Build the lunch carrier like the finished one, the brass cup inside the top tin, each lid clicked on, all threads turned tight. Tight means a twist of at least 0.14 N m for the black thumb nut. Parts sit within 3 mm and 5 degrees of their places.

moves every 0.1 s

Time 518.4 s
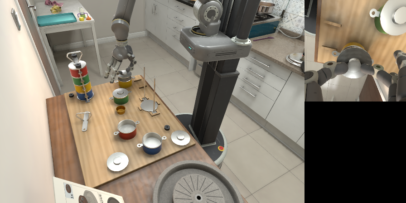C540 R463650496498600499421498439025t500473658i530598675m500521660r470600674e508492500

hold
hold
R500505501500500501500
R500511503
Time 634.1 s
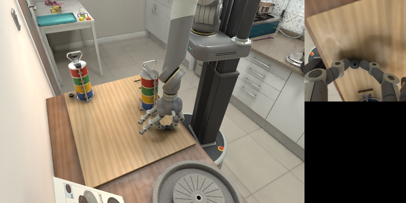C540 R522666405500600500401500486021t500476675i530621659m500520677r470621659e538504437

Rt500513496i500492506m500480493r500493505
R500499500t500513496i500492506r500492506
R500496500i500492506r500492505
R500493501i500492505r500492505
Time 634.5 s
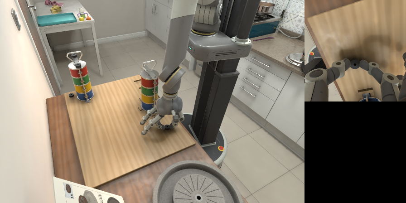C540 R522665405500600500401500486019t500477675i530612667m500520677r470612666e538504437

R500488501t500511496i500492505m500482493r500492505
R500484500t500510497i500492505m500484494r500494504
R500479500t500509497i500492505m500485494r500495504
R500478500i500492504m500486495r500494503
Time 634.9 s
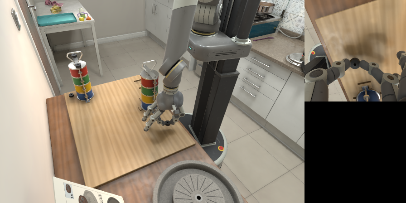C540 R522657405500600500401500486020t500477675i530602673m500520677r470604671e540498441

R500486500t500508497i500492504r500493504
R500496500501501500500i500494503m500487495r500493504
Rr500495503
Rr500496502
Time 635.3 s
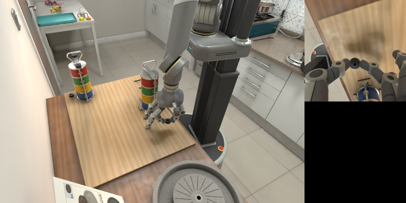C540 R522655405500600500401500487020t500477675i530595676m500520677r470597675e541496443

R500497501500499500500
R499483501500492500500
R498469501500486500500
R496464502500483500500
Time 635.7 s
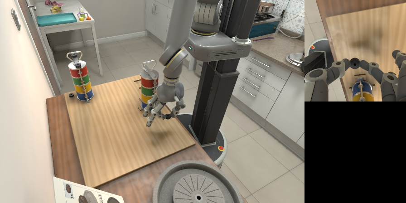C540 R522645405500600500404500473020t500477675i530595676m500520677r470595676e542492448

R494466503500482500500t500509497m500486494
R492468503500481500500
R492470504500481500500
R492472505501482500500t500510497m500483494
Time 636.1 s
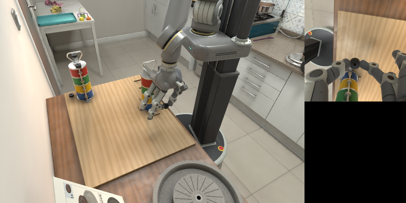C540 R518631407499600500416499446020t500477675i530595676m500520677r470595676e543484460

R491473506501482499500t500512496m500481493
R490473506500482499500
R490473507500482500500
R490474509501481500500m500482493
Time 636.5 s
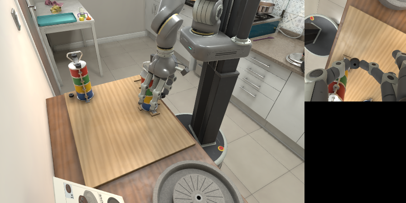C540 R514619410500600500434500425019t500477675i530595676m500519677r470595676e544479470

R490476511501481500500
R489477513500482500500t500511497m500484494
R489478517500482500500t500510497
R491480521500482500500
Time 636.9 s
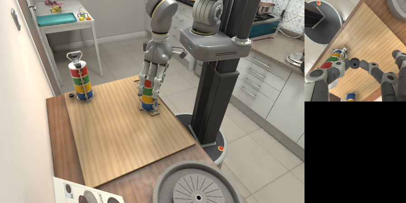C540 R510609417500600499458499409020t500477675i530595676m500519677r470595676e547475479

R491482524501482500500m500486495
R491486528501482500500t500509497
R492492532501482499500m500487495
R493498529500485500500t500508498m500488496
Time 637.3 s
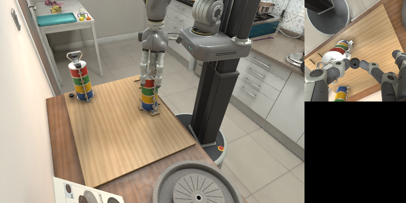C540 R506604429500600500485500401020t500477675i530595676m500520677r470595676e552471488

R495503523500489500500
R498503512501494500500
Rt500507497m500489496
R500500500t500506498m500491497
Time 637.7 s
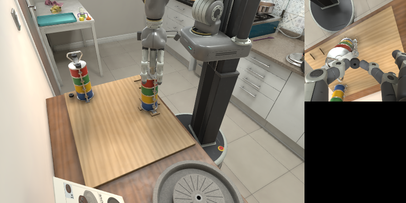C540 R505605434500600500493500400020t500476676i530595676m500520677r470595676e554471490

Rt500505498m500493497
hold
Rt500506498m500491497
R502502500t500508497m500486495
R507507499t500511496m500482494
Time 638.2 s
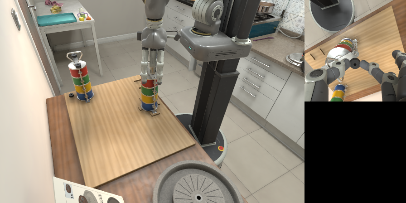C540 R506605434500600500492500400020t500477675i530595676m500520677r470595676e554471490

R508510499
R504510499m500483494
R501509500t500510497m500485495
R500507500t500508498m500487496
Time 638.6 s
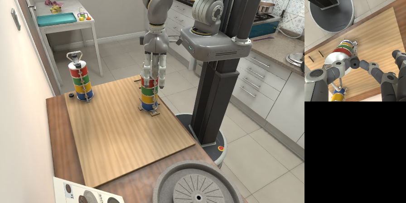C540 R508610433500600500492500400020t500477675i530595676m500520678r470595676e552471488

R500505500500512500500t500507498m500489496
R500502500500531500500t500506498m500491496
R499501500499544500500t500504499i500501500m500495498
R499501500499549500500i500503498r500503499
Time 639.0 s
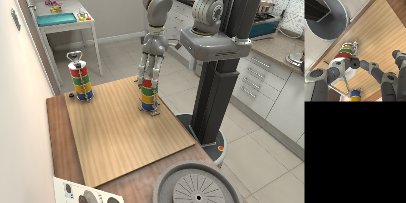C540 R508611434500600500454500411020t500476676i530595676m500520677r470595676e552471487

R500500500500549500500t500506498i500504498m500491497r500504498
R500500500500549500500t500509497i500503499m500487496r500503499
R499501501500549500500i500499500m500485495r500499500
R500501501500548500500t500509497i500497501r500497501
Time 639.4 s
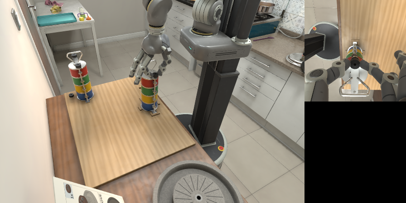C540 R507611434500600500405500467020t500477675i530598675m500520677r470598675e553471486

R500500500500548500500i500497501m500487496
R500500501500549500500t500508497m500488496r500498501
R500500501500549500500
R500501501500537500500t500504499m500494498
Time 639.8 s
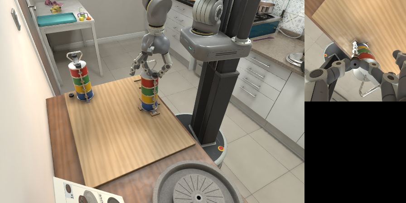C540 R507611434500600500408500540020t500477675i530596676m500520677r470595676e554471485

R500501500500517500500t500500501m500499500r500501500
R500500500500493500500t500498500m500501500
R500500500500469500500t500497500m500502500
R500500500500455500500m500502500
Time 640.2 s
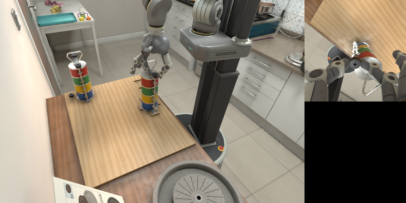C540 R507611434500600500406500534024t500474676i530596676m500522678r470596676e554471486

R500500500500451500500m500502500
R500500500500450500500i500504498m500502500r500503498
R500500500500451500500t500499500i500515492m500502500r500515491
R500499500500452500500i500520488r500519489
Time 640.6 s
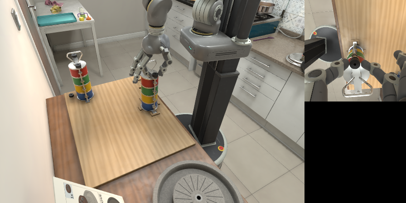C540 R507611434500600500408500460028t500473676i530601673m500524678r470601673e552471487

R501499500500452500500i500519488m500501500r500520488
R501500500500451500500t500499500i500515490m500501500r500514490
R500500500500451500500i500509493r500509493
R500500500500452500500i500505496r500505495
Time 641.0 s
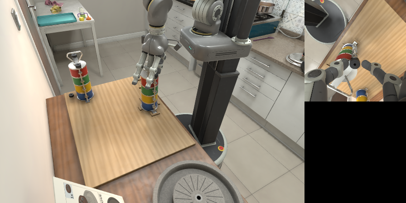C540 R508611433500600500460500408030t500472676i530622659m500525678r470622660e552471488

R500500500500463500500t500501500i500502498m500499500r500503497
R500500500500483500500t500505499i500502498m500493498r500499500
R500500500500508500500t500503500i500503497m500497500r500503497
R500500500500532500500t500503499i500502498m500496499
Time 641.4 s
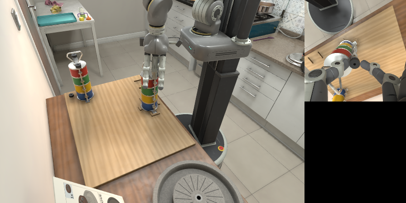C540 R508611433500600500486500401024t500474676i530621660m500522677r470619662e551471488

R500500500500545500500t500508498i500499500m500490497r500502498
R500500500500548500500t500513495i500496504m500481493r500497502
R499500501500549500500t500513495i500493505m500482493r500494505
R499499501500549500500t500514496i500494505m500481493r500494504
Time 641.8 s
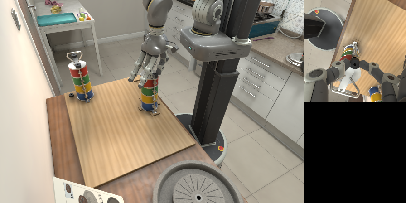C540 R507611434500600500424500435020t500477675i530616665m500520677r470613666e552471487

R500499501500549500500t500513496i500492506r500496503
R500499501500549500500i500492505r500497502
R500500501500549500500i500495503r500495503
R500500501500548500500i500498501r500497502
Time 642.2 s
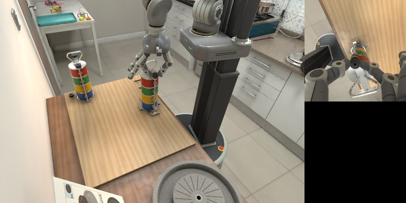C540 R507611434500600500400500504019t500477675i530606671m500520677r470608670e553471486

R500499501500548500500t500512496i500495502m500482493r500497502
R500499501499537500500t500506498i500498501m500491497r500499500
R500500500499517500500t500501500i500501500m500499500r500501499
R500500500500493500500t500499500m500501500
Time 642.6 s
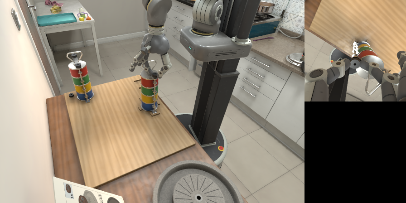C540 R507611434500600500416500554021t500476676i530605672m500521677r470606671e554471486

R500500500501469500500t500497500m500502500
R500500500500455500500m500502500
R500500500500451500500
R500500500500451500500i500501499r500502499
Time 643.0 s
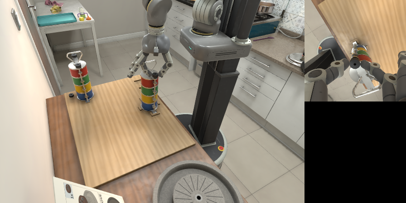C540 R507611434500600500400500497026t500474676i530606671m500523677r470608670e553471486

R501500500500451500500t500499500i500509493m500502500r500509494
R500500500500451500500i500512491r500512491
R500500500500452500500t500499500i500514489
R500500500500452500500i500510492m500501500
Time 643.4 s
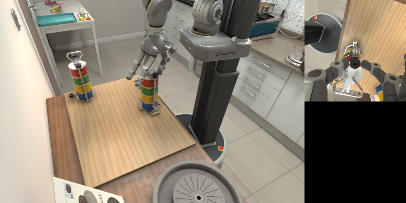C540 R507611434500600500429500430028t500473676i530617663m500525678r470617664e552471487

R500500500500451500500i500507494r500508493
R501500500500451500500
R500500500500463500500i500502498r500505496
R500500500501483500500r500504496
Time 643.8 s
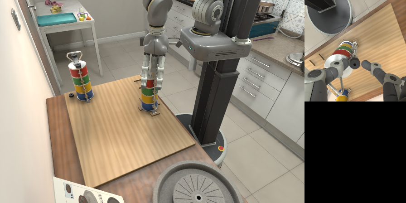C540 R508611434500600500489500401029t500472676i530624657m500525678r470623659e551471488

Rr500502498
R500499500500500500500
hold
hold
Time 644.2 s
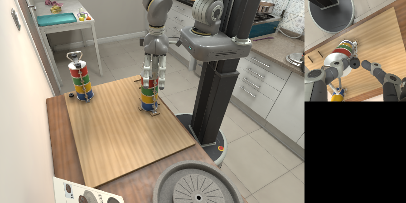C540 R508611434500600500493500400029t500472676i530624657m500525678r470624657e551471488

hold
R499500500500504500500t500504499i500498502m500494499r500498502
R499500501500522500500t500503500i500501500m500498500r500500499
R500500501500540500500t500503499i500500501m500496499r500499500
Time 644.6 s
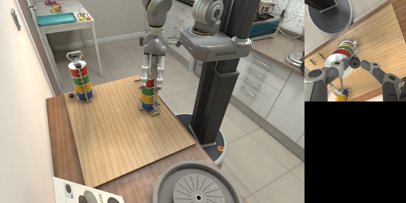C540 R507611434500600500478500402025t500474675i530624657m500522677r470623658e551472488

R500500500500547500500t500508498i500495504m500489497r500495504
R500500500500548500500t500513496i500492507m500481493r500494505
R500500500500548500500t500513496i500492506m500482493r500492506
R500500500500549500500t500513496i500492506m500481493r500492506
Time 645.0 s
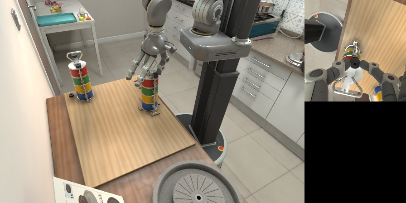C540 R507611434500600500418500442020t500477675i530618663m500520677r470617663e552471487

R500500500500549500500i500492506r500492505
R500500501500548500500i500492505r500492505
R499500501500548501500i500492505r500492505
R500500501500548501500i500492505r500493504
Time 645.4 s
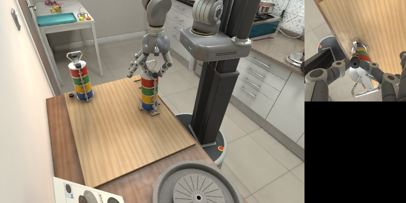C540 R507611434500600500401500513019t500477675i530607670m500520677r470608669e553471486

R500500501500545500500t500510497i500495503m500486495r500496502
R500500501500528500500t500503499i500501500m500495499r500501499
R500500500500506500500t500499500i500505497m500501500r500505497
R500500500500480500500t500498500i500504497m500502500
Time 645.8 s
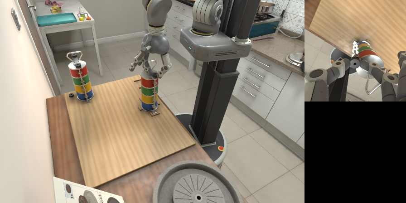C540 R507611434500600500415500552021t500476675i530606671m500521677r470606670e554471486

R500500500500460500500t500498500m500502500
R499500500500452500500
R500500500500451500500
R500500500500451500500
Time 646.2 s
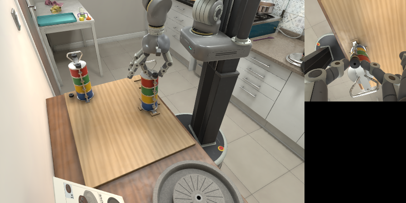C540 R507611434500600500401500488025t500474676i530608669m500523677r470609668e553471486

R500500500500451500500
R500500500500452500500
R500500500500452500500i500502499m500501500r500502499
R500500500500451500500i500505497r500505497
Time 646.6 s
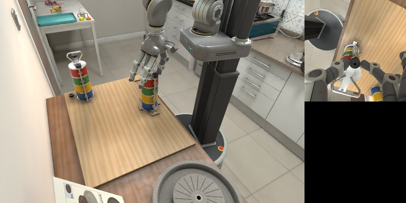C540 R507611434500600500436500423026t500474676i530608669m500523677r470609668e552471488

R501500500500451500500r500504498
R501500500500455500500t500503500i500515489m500498500r500514490
R500500500500473500500t500503499i500512491m500496499r500511492
R500500500500495500500t500502500i500509492m500498500r500509493
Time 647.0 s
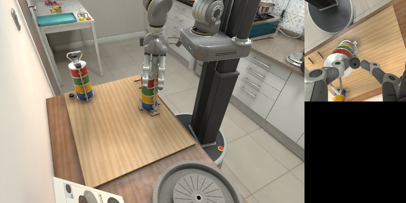C540 R508611434500600500492500400024t500475675i530622660m500522677r470621660e551471488

R499500500500520500500t500503499i500502498m500495499r500501499
R499500500500540500500t500509497i500497502m500487496r500495504
R500500500500548499500t500513495i500492506m500480492r500493506
R500500500500549499500r500492506
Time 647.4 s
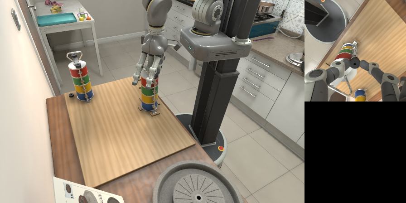C540 R507611434500600500445500416020t500476675i530620661m500520677r470620661e551472488

R500499501500549500500t500514496i500492506m500481493r500492506
R500499501500549500500i500492505r500492506
R500499500500548500500i500492505r500492505
R500499500500548500500t500513496i500492505r500492505
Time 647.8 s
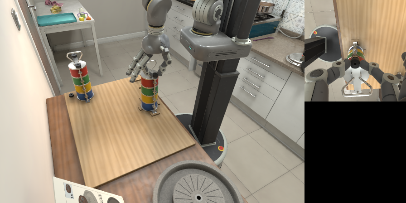C540 R507611434500600500403500476020t500477675i530610667m500520677r470610668e552471487

R500500500500549500500t500511496i500492505m500484494r500492505
R500500501500549500500t500509497i500492504m500487495r500492505
R500500501500545500500t500506498i500495503m500491497r500495503
R500500501500527500500t500502499i500502499m500497499r500501499
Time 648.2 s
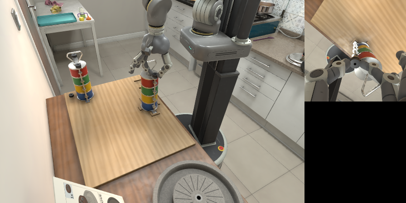C540 R507611434500600500412500547020t500477676i530601673m500520677r470601674e553471486

R500500500500505500500t500499500i500505497m500501500r500505497
R500500500500480500500t500498500m500502500
R499500500500461500500t500497500m500503500
R500500500500453500500
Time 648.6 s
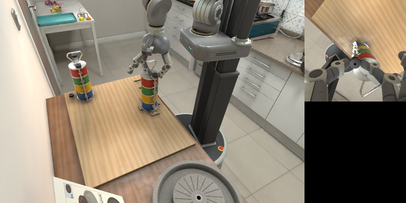C540 R507611434500600500403500525025t500474676i530606670m500523678r470605671e553471486

R500500500500451500500
R500500500500451500500i500504498r500504497
R500500500500451500500i500511493m500501500r500511492
R500500500500451500500i500514491r500514490
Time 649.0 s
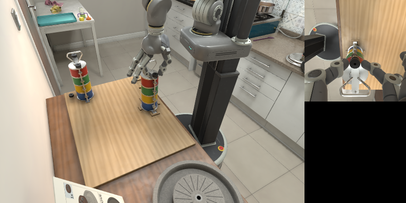C540 R507611434500600500412500452028t500473676i530610667m500524678r470610668e552471487

R500499500500452500500t500499500i500512491m500501500r500513491
R500499500500452500500i500508494r500509493
R500500500500451500500
R501500500500455500500t500504500i500503498m500497500r500503497
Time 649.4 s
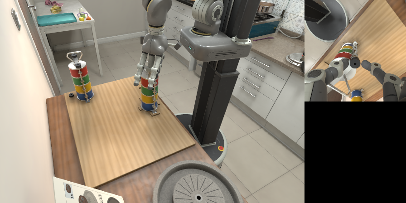C540 R507611434500600500469500405030t500472676i530624658m500525678r470623658e551472488

R500500500500473500500t500503499r500501499
R500500500500495500500t500507498i500497502m500490497r500496503
R500500500500520500500t500501500i500500499m500499500r500501500
R500500500500540500500t500506499i500499500m500492498r500497502
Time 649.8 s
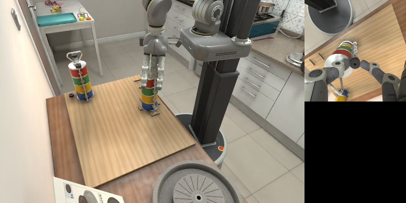C540 R507611434500600500479500402023t500475675i530620661m500521677r470622659e550472488

R500500500500548500500t500511497i500499501m500484495r500493505
R500500500500549500500t500513495i500496503m500480492
R499499500500549500500i500494504r500492506
R499499501500548500500t500514495i500493505m500481492r500492505
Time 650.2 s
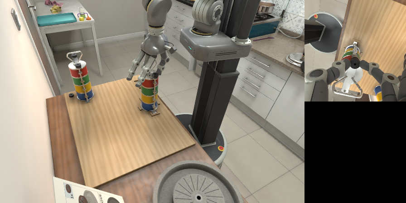C540 R507611434500600500418500442020t500477675i530614666m500520677r470615664e551472487

R500499501500548500500i500492505r500492505
R500500501500549500500i500492505r500492505
R500500501500549500500i500492505r500494504
R500499501500549500500i500493504r500494504
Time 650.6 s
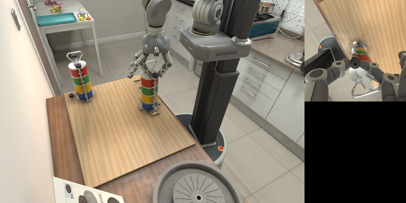C540 R507611434500600500401500513019t500477675i530605671m500520677r470606670e553471486

R500499501500545500500t500510497i500496502m500485495r500496502
R500500501500527500500t500503499i500501499m500495499r500501499
R500500500500505500500t500499500i500505497m500501500r500504498
R500500500500480500500t500498500m500502500
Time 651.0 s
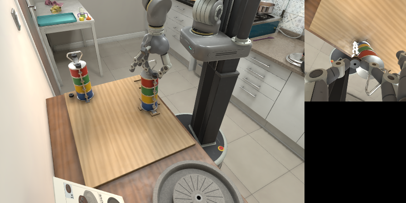C540 R507611434500600500415500552022t500476675i530603672m500521677r470604671e553471486

R500500500500460500500t500498500m500502500
R500500500500452500500
R500500500500451500500
R500500500500452500500i500505497m500501500r500505497
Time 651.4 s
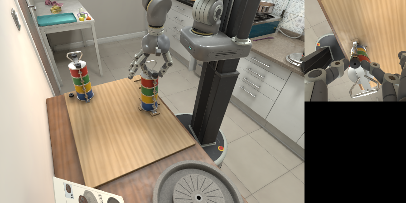C540 R507611434500600500401500488025t500474676i530606671m500523678r470607670e552471487

R500500500500452500500t500499500i500508495r500507495
R500500500500451500500i500509494m500502500r500508495
R500499500500451500500t500499500i500510493r500509493
R500499500500452500500t500499500i500509493r500509493
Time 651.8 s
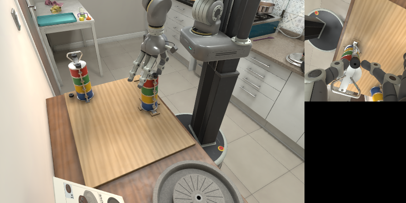C540 R507611434500600500436500423028t500473676i530616664m500524678r470616664e551472488

R500500500500452500500i500507494m500501500r500508494e501501500
R501500500500455500500i500505496
R501500500500472500500i500503497r500502498
R500500500500491500500i500502498r500501499
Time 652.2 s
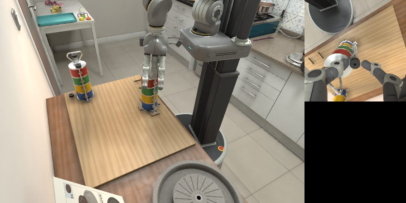C540 R508611434500600500491500400029t500473676i530623658m500525678r470624658e551472488

R500500500500499500500
Ri500501499
R500500500t500504500m500497500
Rt500502500r500502498
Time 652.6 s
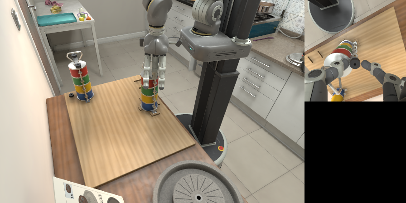C540 R508611434500600500492500400027t500474676i530624657m500524678r470623659e551472488

R499500500500504500500t500506498i500495504m500490497r500499501
R499500500500521500500t500501500i500501500m500499500r500502498
R500500500500539500500t500506499i500497502m500492498r500501499
R500499500500548500500t500511497i500494505m500485495r500497502
